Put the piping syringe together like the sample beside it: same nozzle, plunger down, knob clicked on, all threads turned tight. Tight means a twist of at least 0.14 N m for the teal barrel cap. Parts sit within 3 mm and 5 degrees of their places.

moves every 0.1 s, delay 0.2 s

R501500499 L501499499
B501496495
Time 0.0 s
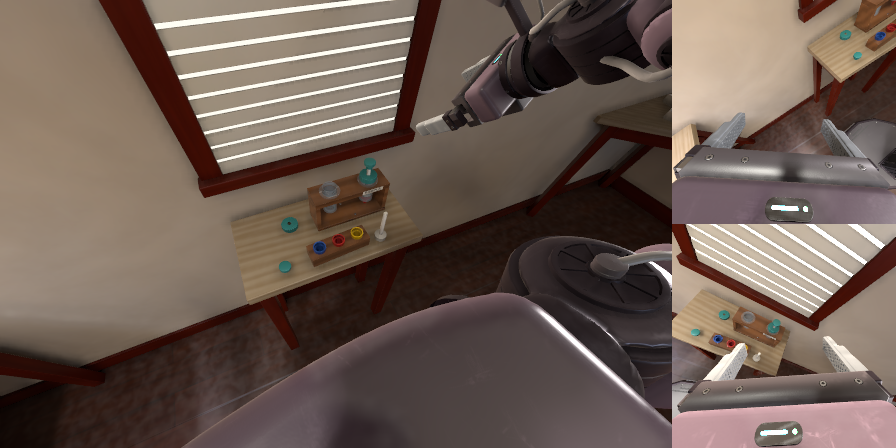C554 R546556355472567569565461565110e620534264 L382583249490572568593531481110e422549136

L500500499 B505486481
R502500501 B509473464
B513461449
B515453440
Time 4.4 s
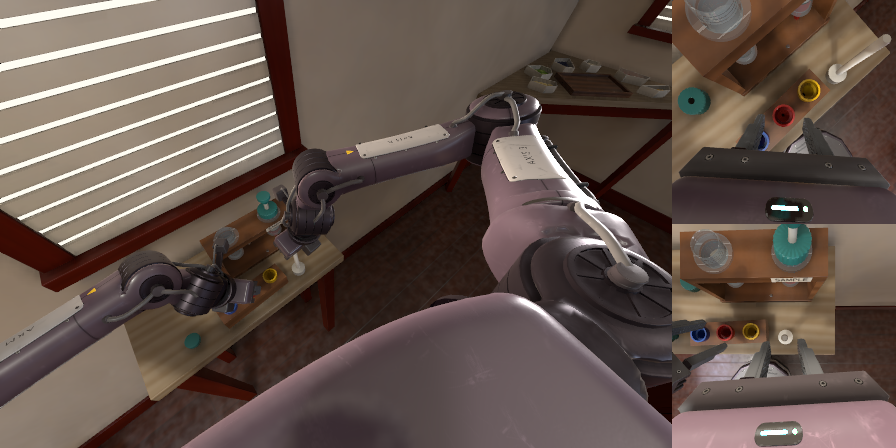C554 R476640336473592528571500571038e564558337 L445656315504592540599500489054e390579234

hold
R500498498
hold
hold
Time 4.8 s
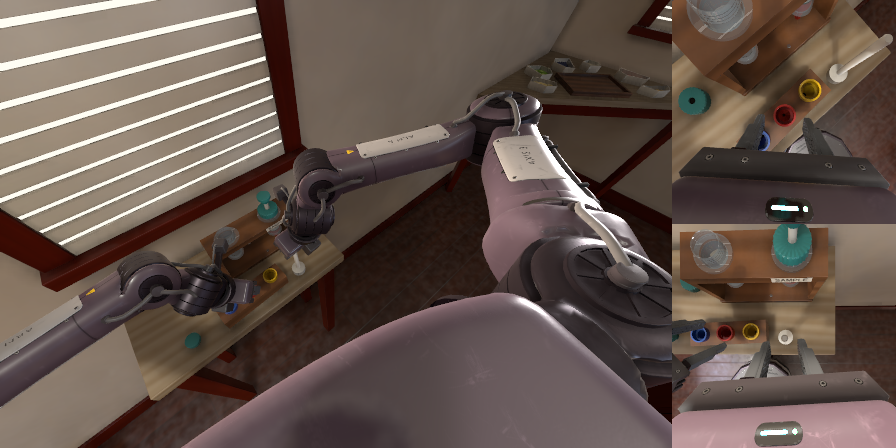C554 R476640336473592528571500571038e564558337 L445656315504592540599500489054e390579234

hold
L501508503500499500500
L502517507
L502518507
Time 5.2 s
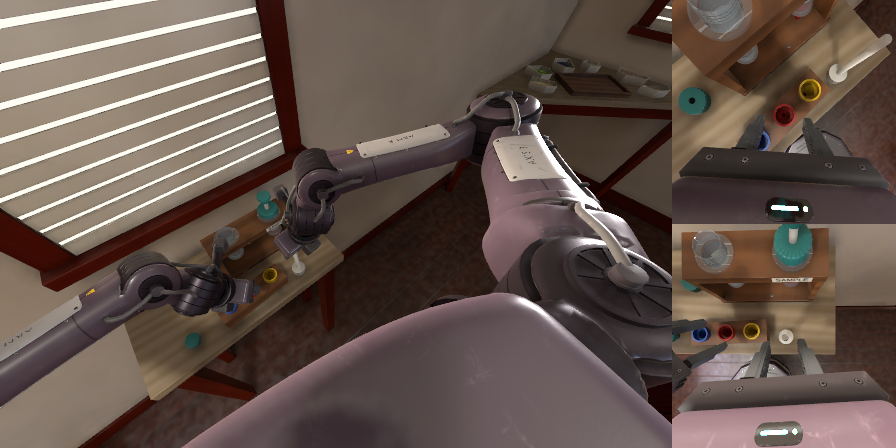C554 R476639336473592528571500571038e564558338 L445658316504592540599500490054e390580234

L501513505500500500478
R500499499 L501508502
L501504500
hold
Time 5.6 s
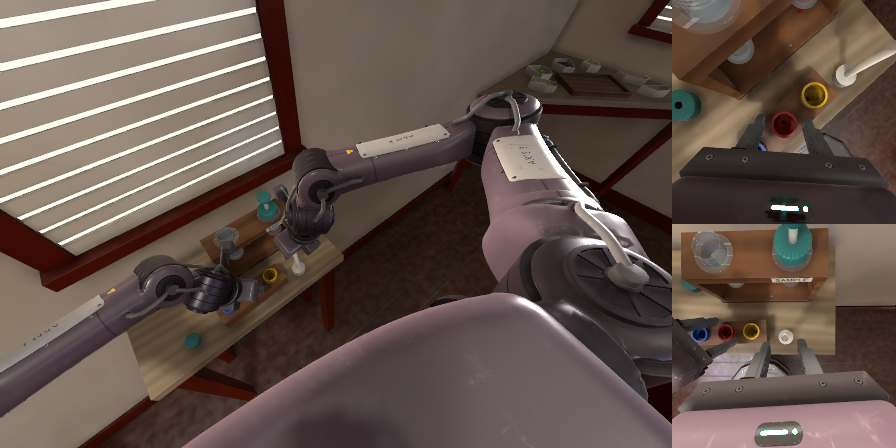C554 R476639336473592527571500571038e564558337 L445664318504592539600500490054e392583236

hold
hold
hold
hold
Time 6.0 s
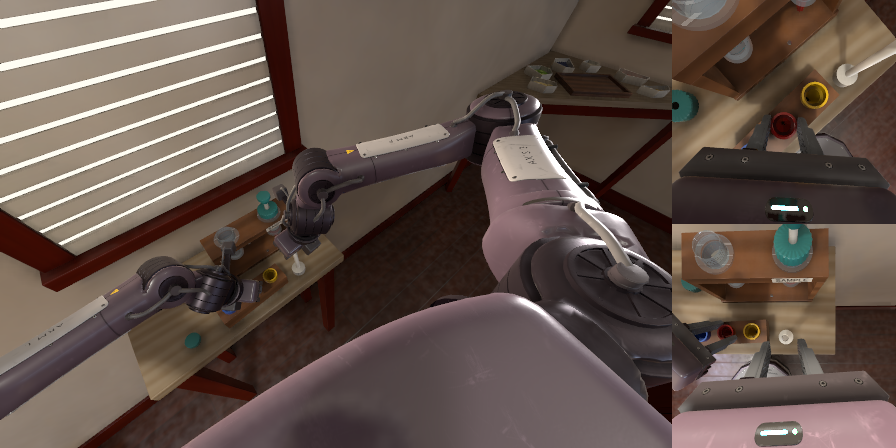C554 R476639336473592528571500571038e564558337 L445665318504592539600500490037e393583236

L500499499500500500495
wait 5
L500499498
hold
hold
L501499499
L501497499
L500486499
L499474500
L499461502500498500500
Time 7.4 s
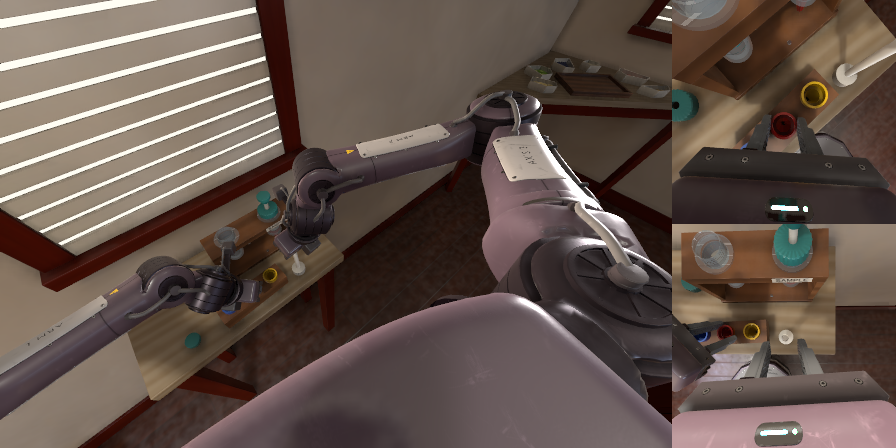C554 R476639336473592528571500571038e564558337 L446663318504592539600500490037e392582236

L497452506500496500500
L493452516500494500500
L488456525499492500500
L483460531499491500500e506471525
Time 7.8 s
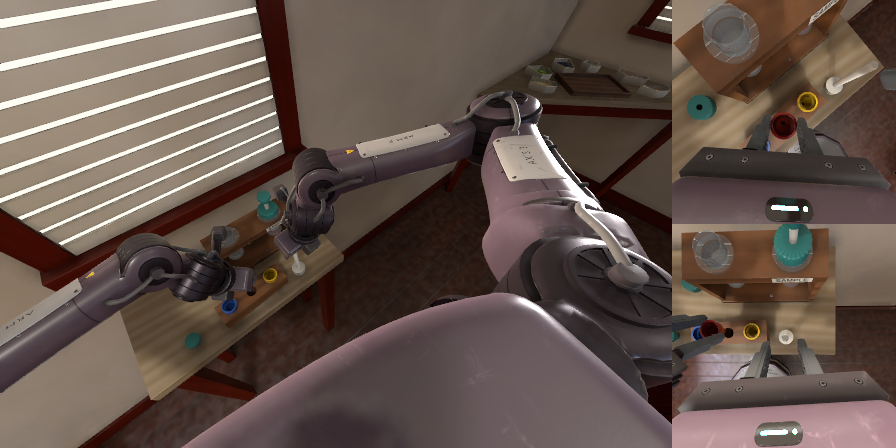C554 R476639336473592528571500571038e564558337 L444646320503592540600500494037e391575240

L480464534500491500500e506464524
L478469536500492501500e509464523
L477476536500492501500e512473521
L480490529501493500500
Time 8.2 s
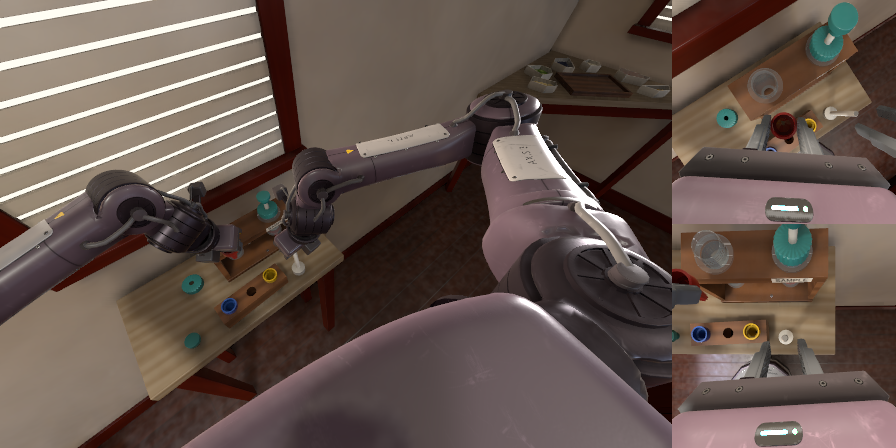C554 R476639336473592527571500571038e564558337 L436629335497592539600500507037e394561250

L486504519501495500500
L493506509501497500500
hold
L500500498
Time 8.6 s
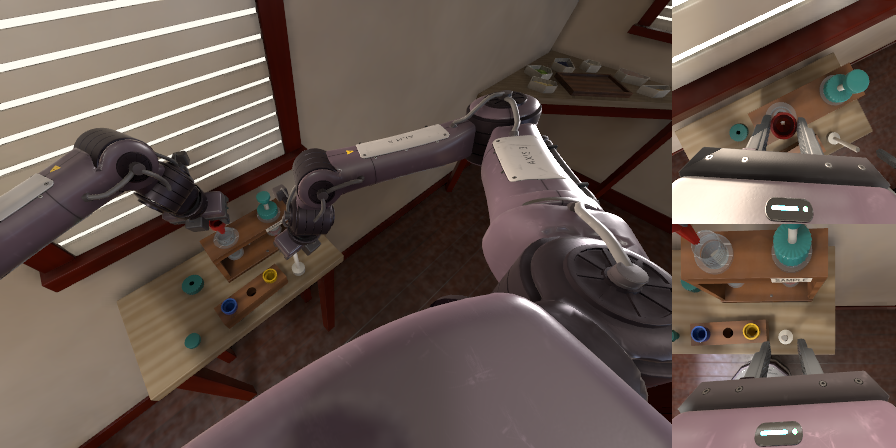C554 R476640335473592527571500571038e564558337 L429627346493592539599500517037e398559255

hold
hold
hold
R497510502 L499508499
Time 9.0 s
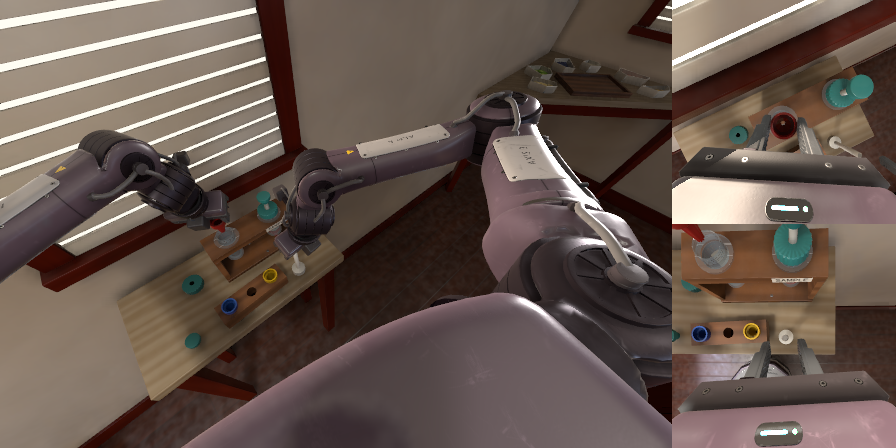C554 R476640336473592528571500571038e564558337 L429627347493592539599500517037e398559255

R495520505 L499516498
R494521506 L499520498
R495518505 L499519499
R496514503 L500516499
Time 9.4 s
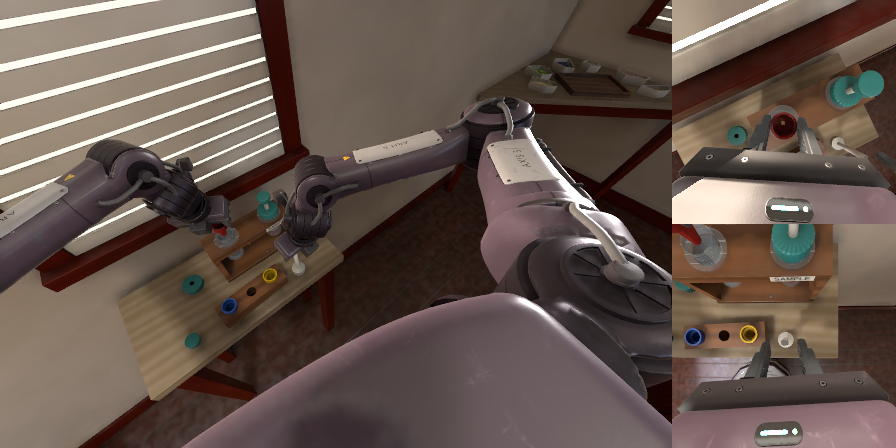C554 R474646338473592527571500571038e562561337 L428633346493592539599500517037e398562254

R497510502500499500470 L501511498
R498506500 L501505498
R499503499
hold
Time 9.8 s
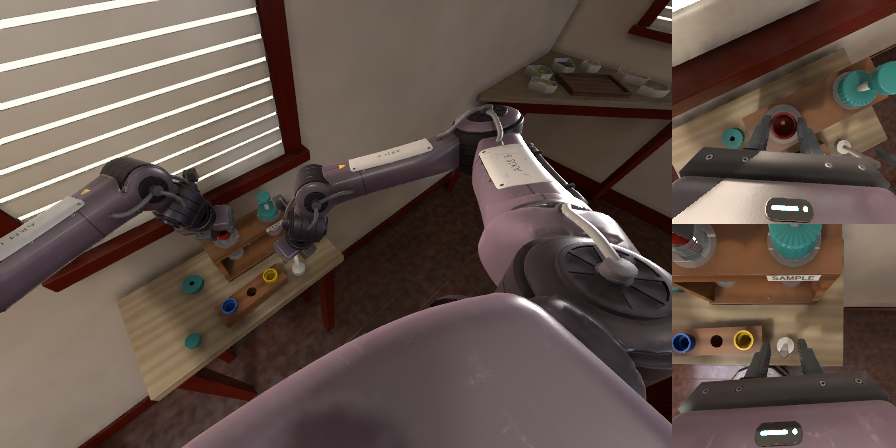C554 R472652339473592527570500571028e561564337 L428639346493592539599500517037e398564254

hold
R500499499
hold
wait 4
R500499498
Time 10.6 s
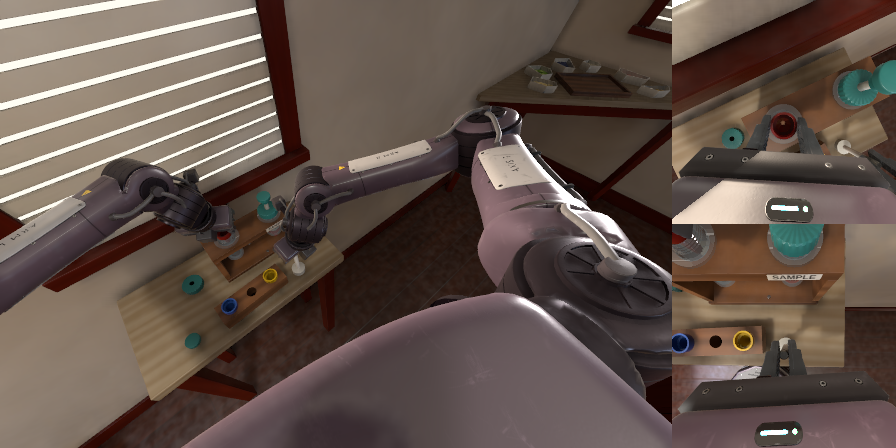C554 R472652339473592527570500571011e561564337 L428639346493592539599500517037e398564254

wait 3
L500500498500500500513
hold
hold
L500499499
hold
hold
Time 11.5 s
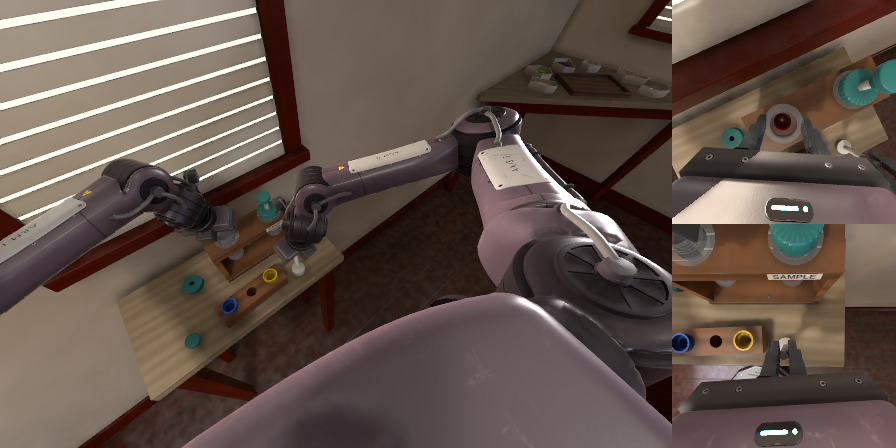C554 R472652339473592527570500571011e561564337 L428639346493592539599500517050e398564254

R499492499 L499495497500497499500
R498481499 L497488495500492496500
R492469500500499500500 L493488491499482492500
R483460501500497500500 L488496484498469487500
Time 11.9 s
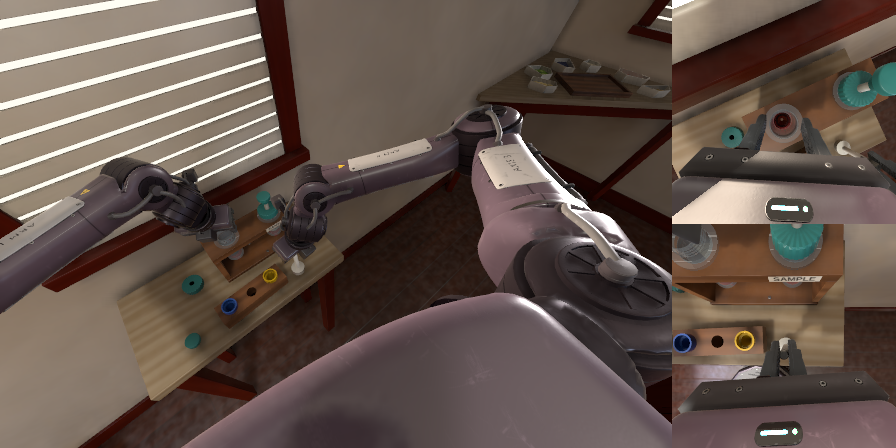C554 R472648339472592527570500571011e561562337 L428637346494592539597497522050e398564253

R476456502500496500500e479479505 L485503480498461485500
R472456503500496499500 L484506480498459484500
R470457504500496499500 L485507480497459485500e494504491
R467459503500495500500e470473501 L485507480497458486500e493494493
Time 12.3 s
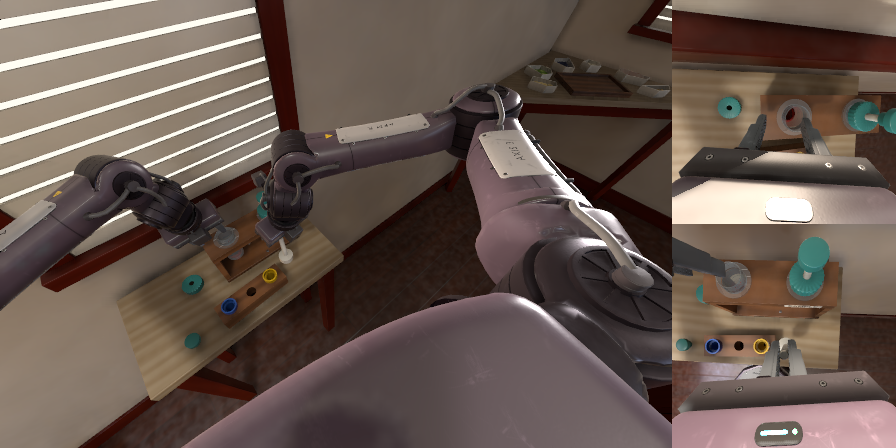C554 R461628341471592525566500576011e554554339 L421637338495595532563478574050e395568249

R465463504500495500500e468466498 L486506481497458487500e493491493
R462467505501496501500e465468495 L486507480497458487500e493492493
R457475506501496501500e461480493 L486508480497457488523e494493493
R453484507500496500500 L485508480497457489500e495493495
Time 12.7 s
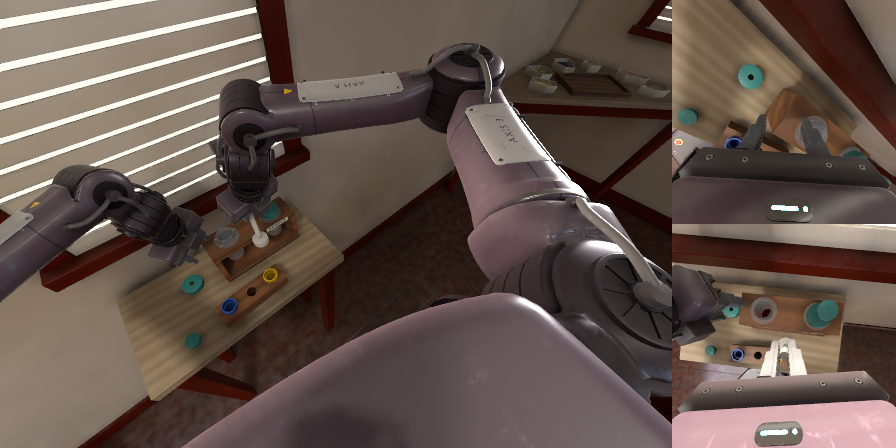C554 R445613343469592523560500580011e540541338 L415641330496597525502475597050e391565245

R457494506500496500500 L485508481497457490500e495494494
R468505504 L486508482497457491500e496496495
R482508503501498501500 L487509481496457491500e497498496
R495504501 L488509482496457492500e497501494
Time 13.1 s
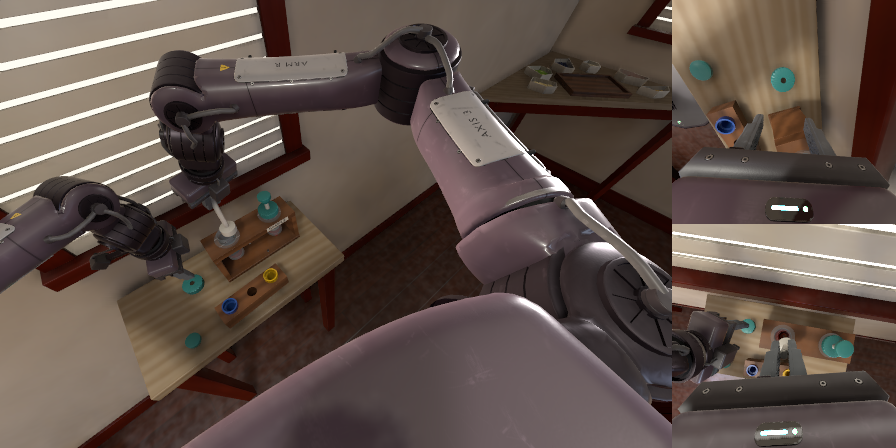C554 R429611346469593522557500582011e525539335 L410644322497598518446483582072e389562241

R501500499500500501500 L488508482496456493500e498506494
L488510482496456494500e498502495
L487511482496456495500e499502497
L487512483496456495500e499503497
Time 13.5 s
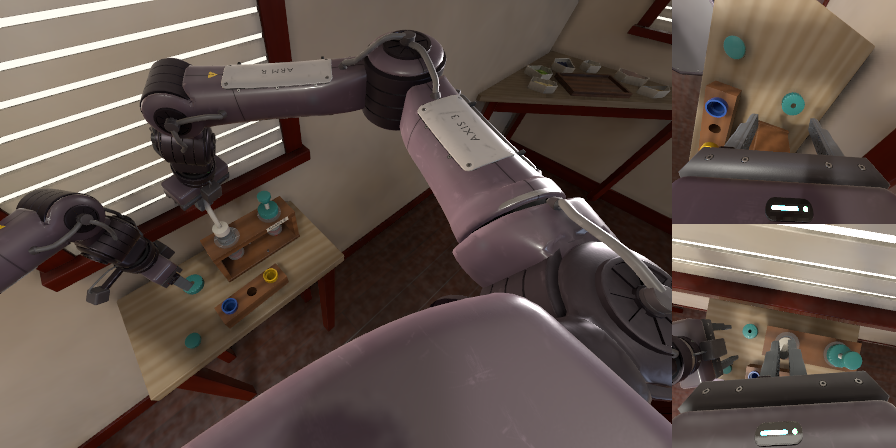C554 R427612346468592522556500583011e523539334 L402649314498599510403496524073e387563238

R502500500 L489514483496456496500e500503499
L490515485496457497500e502508502
L493515488496461498500e504511504
L497514492496468499500
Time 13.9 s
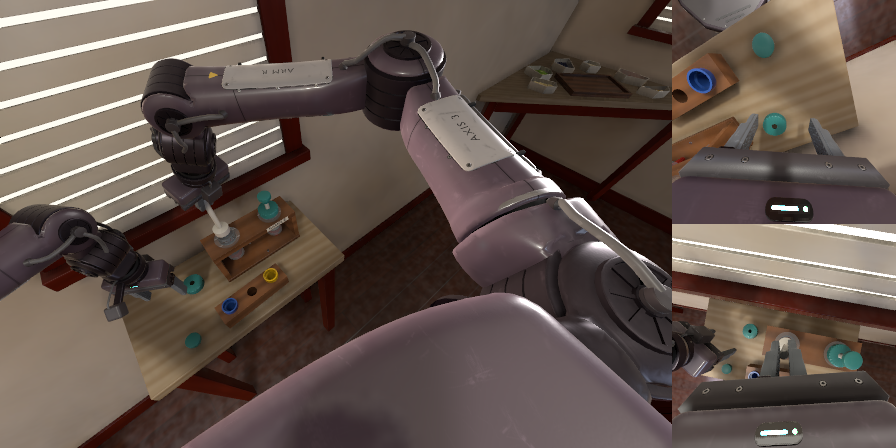C554 R427613346468592522556500583011e523540334 L398655308500600504406501466073e386565236

L499509497498480500500
L501504499499491500500
L501500499500498500500
hold
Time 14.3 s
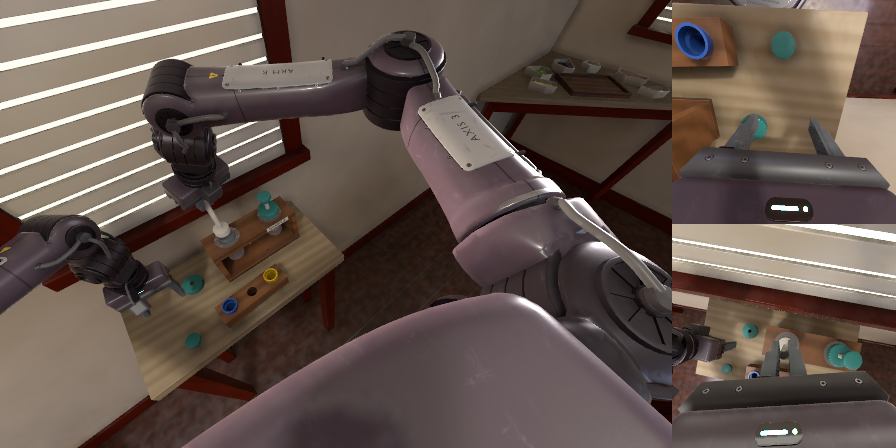C554 R427613346468592522556500583011e523540334 L397660306500600500422500437073e388568236

L501499499
hold
L502499500
R502499500
L502498500
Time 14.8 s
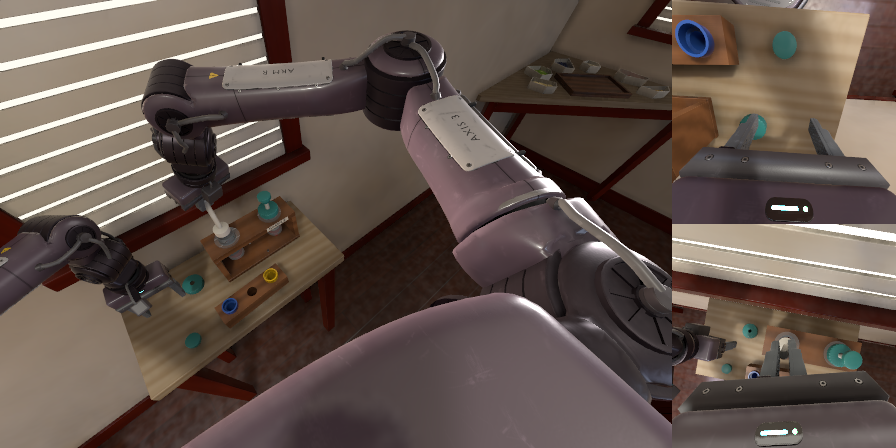C554 R427613346468592522556500583011e523540334 L397660306500600500422500438073e388568236

hold
hold
hold
R502502500
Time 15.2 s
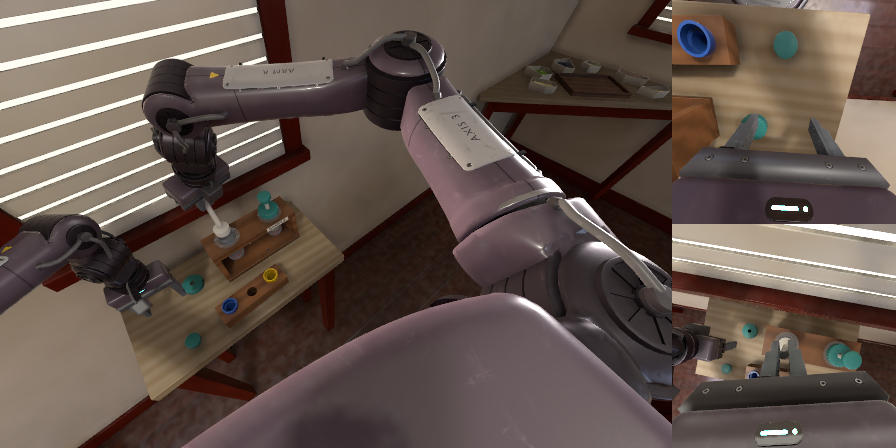C554 R428613346468592522556500583011e523540334 L397659306500600500422500438073e388568237

R502506501
R502512500
R501518500500500500500
R501526499
R502534499
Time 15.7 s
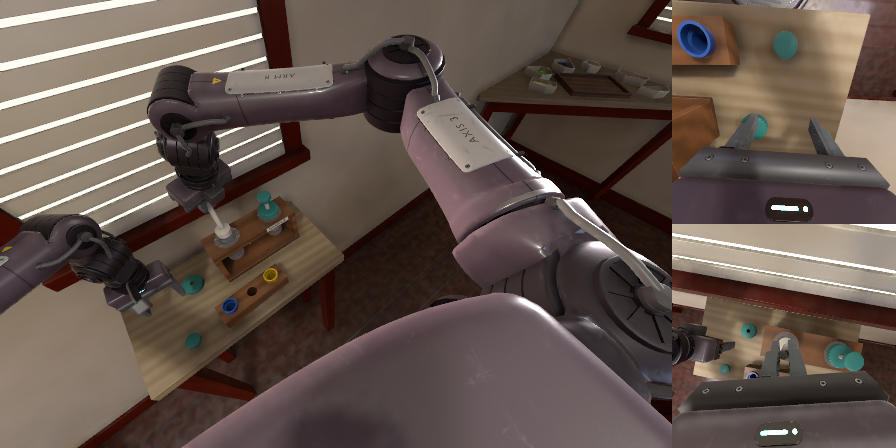C554 R427617347468592522556500583011e523542335 L397659306500600500422500438073e388568237

R502537499
R502535500 L501500500
R502528500
R502521499500500500515
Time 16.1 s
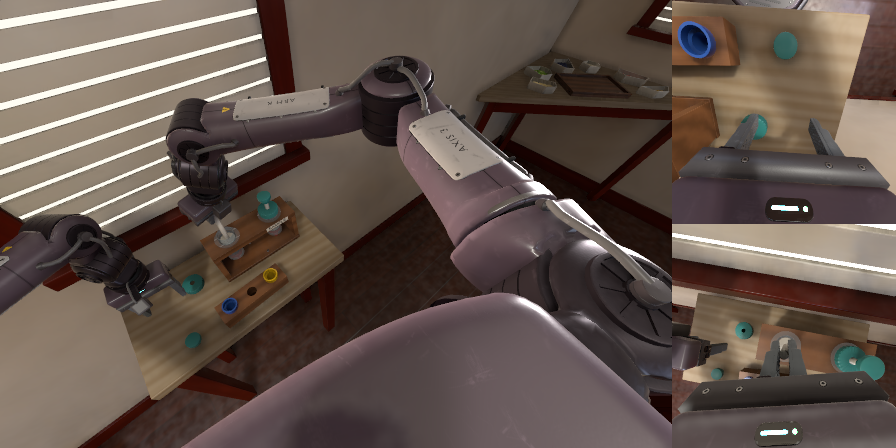C554 R427629347468592522556500583011e522549335 L397659307500600500422500438073e387568237

R502512499
hold
hold
hold
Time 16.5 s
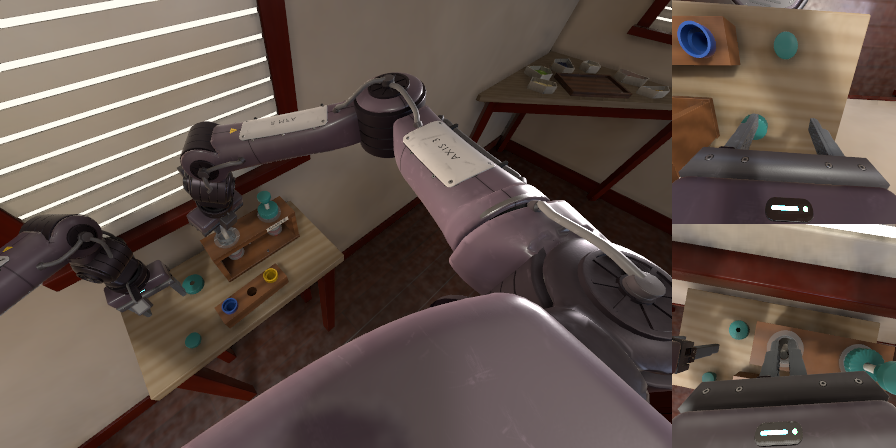C554 R427636347468592522556500583011e522551335 L397660306500600500422500438073e388568237

R501499499500500500500
R501498499
hold
hold
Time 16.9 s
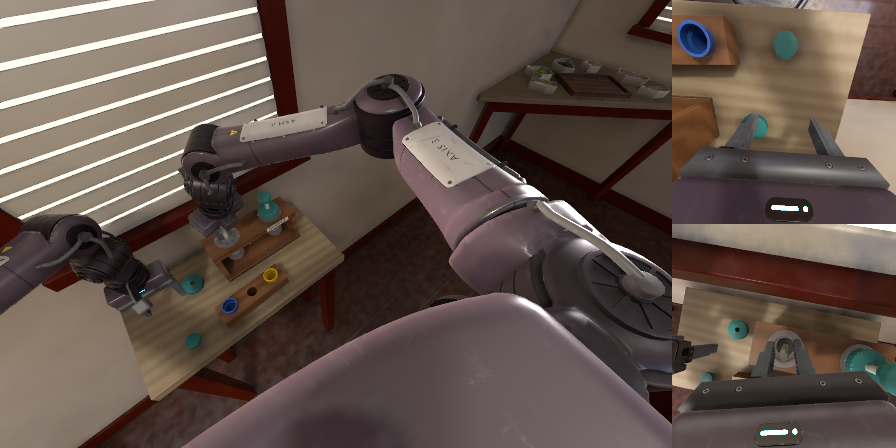C554 R428636346468592521556500583026e522552335 L397660306500600500422500438073e388568236

hold
R502485500 L503499510500499500500
R504475498501500501500 L506500522500498500500
R513487493505499508500 L508506533500496500500
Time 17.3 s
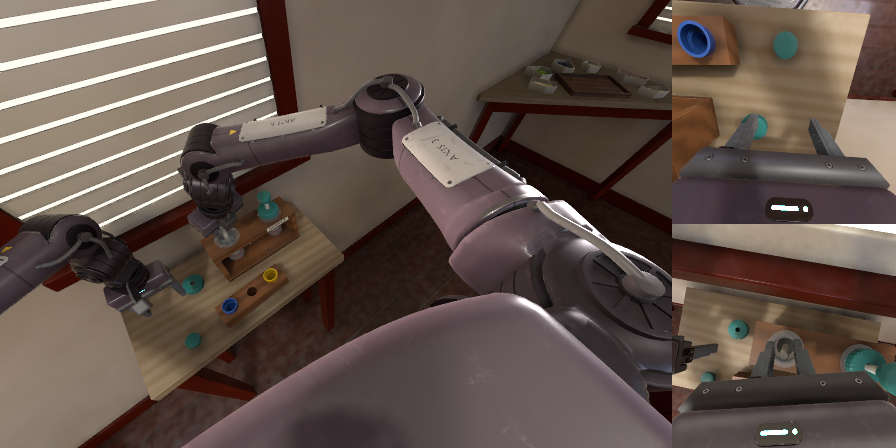C554 R428634347468592522556500583026e522551335 L397660308500600500422500437073e389568238

R524507486510499516500 L509513538500495500500
R530519483512499520500 L509516532500496501500
R528522482513498521532e551520505 L507514521501497501500
R523522483512498519500 L502508509
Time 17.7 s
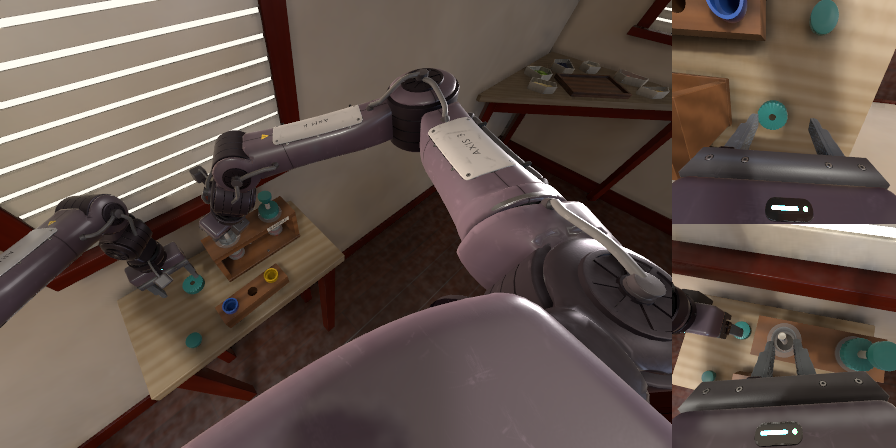C554 R436634342451581532555500584026e539554339 L400665323500600499426500432073e400571253

R518520485510499516500e530522497 L499502501
R512520489508500514500e519527495
R508520493508500513500e509529494 L500500498500500500500
R506521497509499513500e501534492
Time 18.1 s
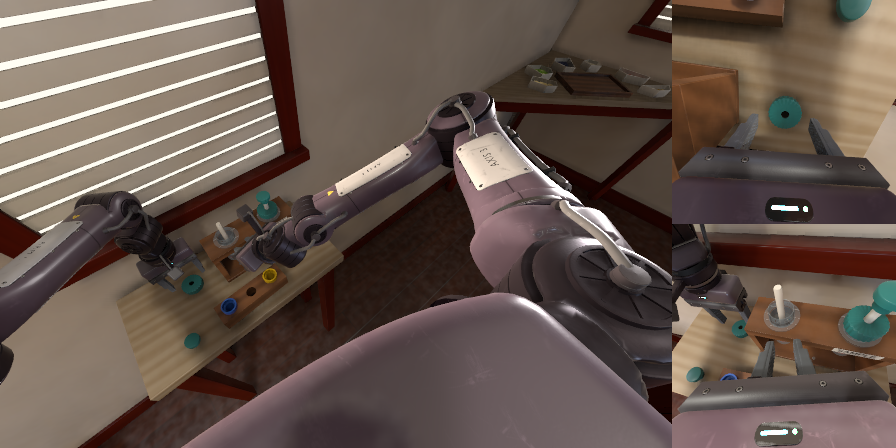C554 R444644336433561542553501585034e553563338 L400667326500600500427500431073e403572256

R501522500509499514500e496543488 L501499499
R487519508510499515500e488546485
R473515516510499515500e477540484
R467511519506500510500
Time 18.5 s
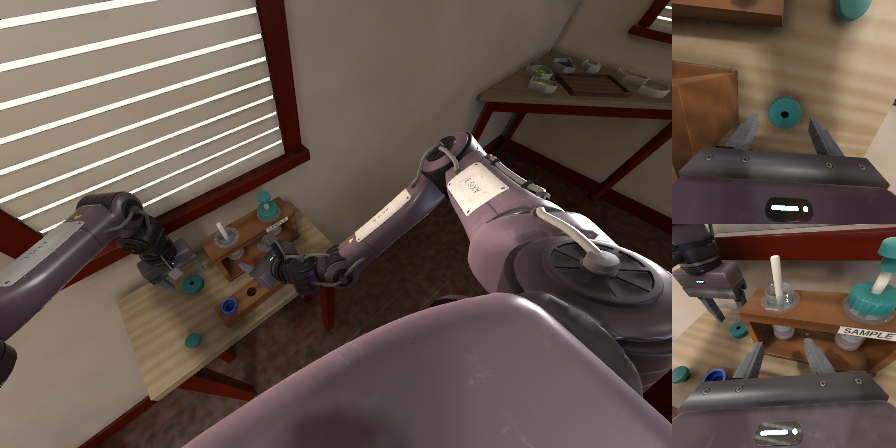C554 R443654337422541548553500585058e552580333 L400667326500600500427500431073e403572256

R468509517
R474507514
R483506510
R491502505
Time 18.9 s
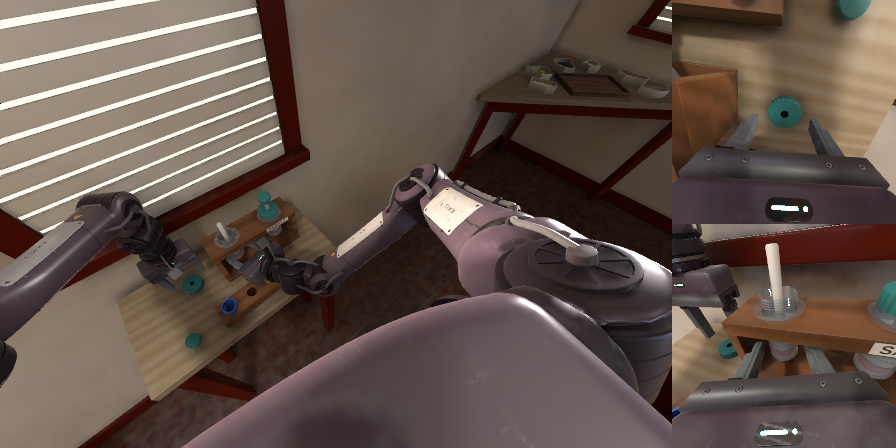C554 R431659345419531550553500585058e543588329 L400667326500600500427500431073e403572256

hold
hold
hold
hold
hold
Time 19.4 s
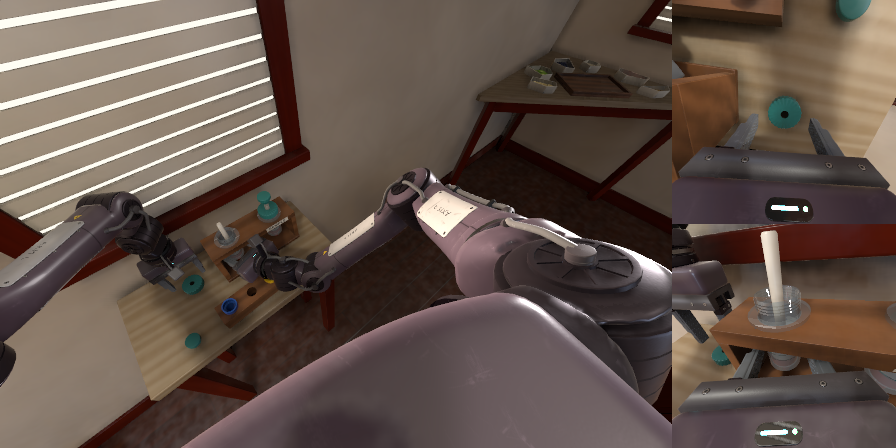C554 R428660346419531550553500585058e540589329 L400667326500600500427500431073e403572256

R500499500
L500500498
R500499499
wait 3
L502508497
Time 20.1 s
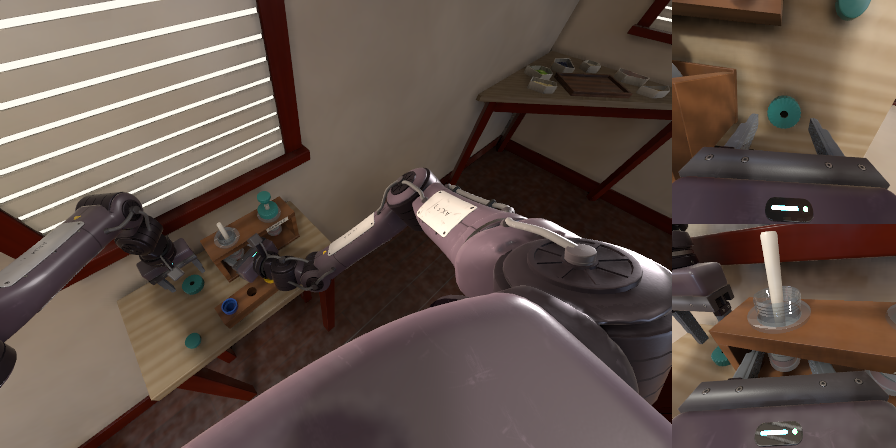C554 R428660346419531550553500585058e540589329 L400667325500600500427500431073e403572256

L503517496
R500499499 L503518497
L501514498500500500477
L500509498
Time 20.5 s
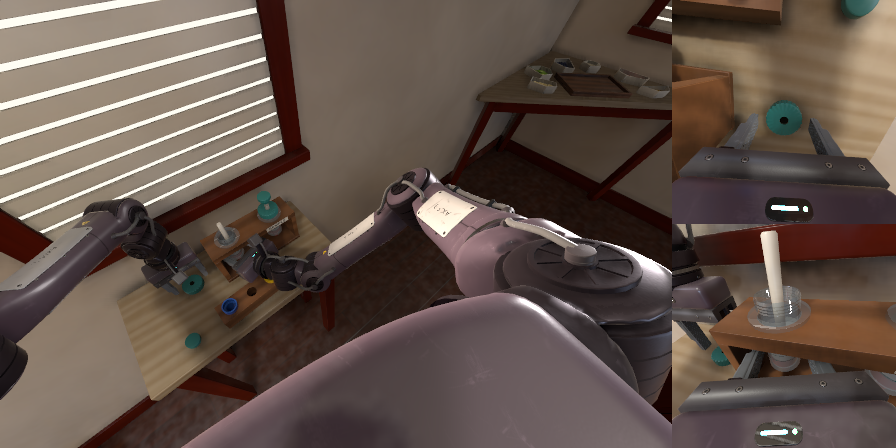C554 R428660346419531550553500585058e540589329 L401673325500600500427500431073e405575257

L501504498
L501501498
hold
hold
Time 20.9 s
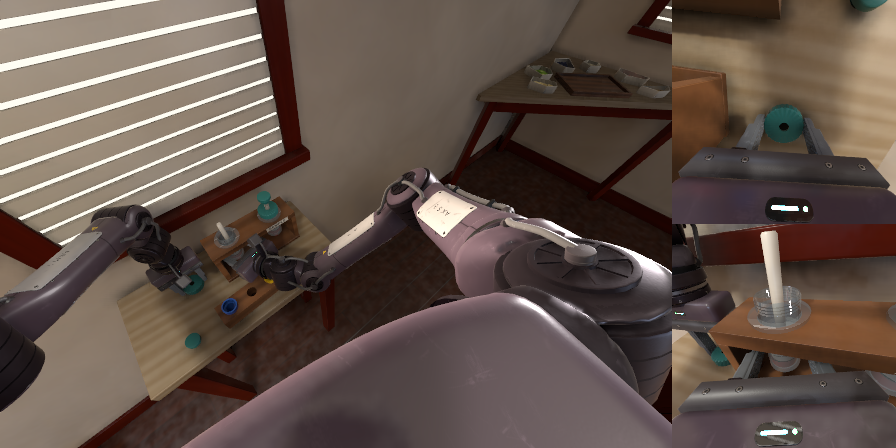C554 R428660346419531550553500585058e540589329 L400676325500600500427500432054e407576257

L501499498500500500495
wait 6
L502486497
L504471497501499500500
L509458497501498500500
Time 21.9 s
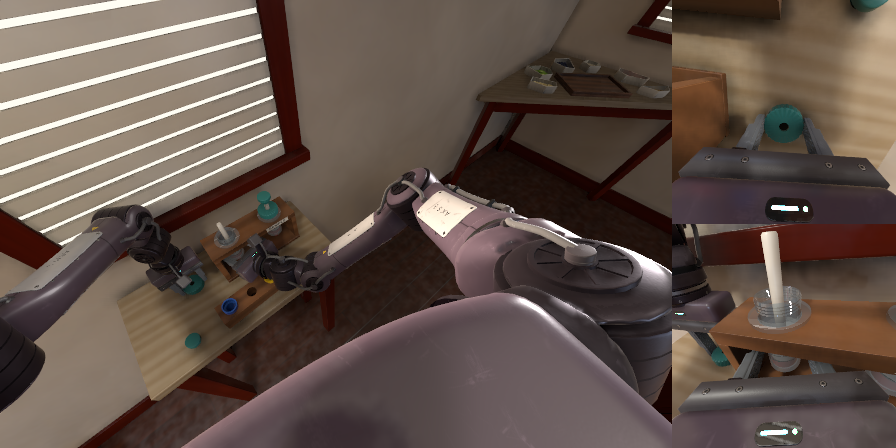C554 R428660346419531550553500585058e540589328 L401674324500600500427500432054e405576256

L515450496500498500500e487476498
L519445498499498500500e491466501
L521445499499498500500e496462506
L522447500499498500500e500460506
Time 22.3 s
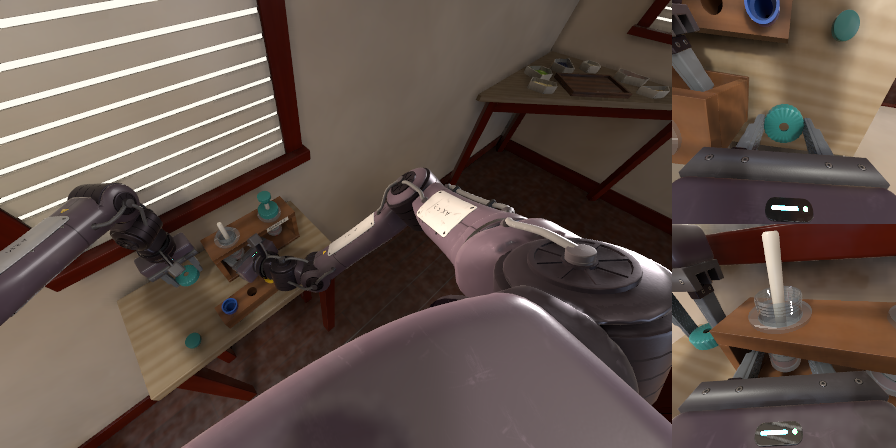C554 R428660346419531550553500585058e541588329 L406653324500600501429501429054e398565253

L523448501500498500500e503458507
L524449504500497499500e510455510
L525450508e517455513
L528455515499498500500e527460518
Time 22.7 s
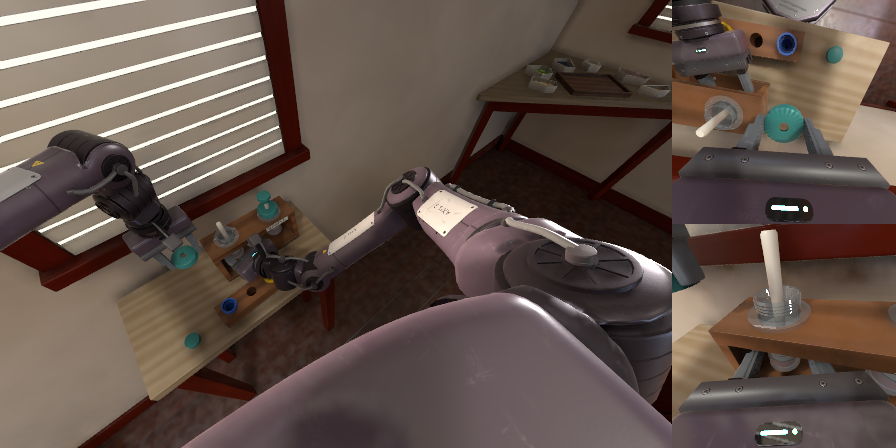C554 R428659346419531550553500585058e540588329 L416630325500600501432501427054e398545255

L529464523499497500500e538466524
L524488533e547482530
L517511539501498500500e550506534
L510524530
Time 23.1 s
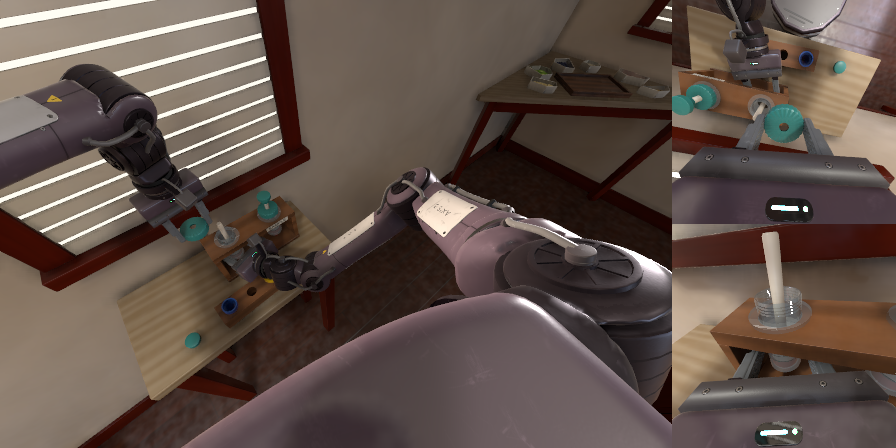C554 R427659347419531550553500585058e540588329 L427617336500600499434500424054e413531265

L504526516501499500500
L499516504
L499505498
hold
